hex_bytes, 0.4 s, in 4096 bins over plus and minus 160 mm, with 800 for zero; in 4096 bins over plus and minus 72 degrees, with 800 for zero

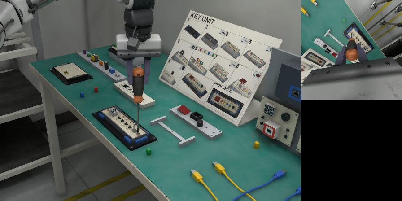R -26 398 820, 0 100 2, -99 0 -11, 31. Base. Camera 602, 1 49 87, 100 -2 0

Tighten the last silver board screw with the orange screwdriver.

8007FC7FF7DA80528FCD6800800800
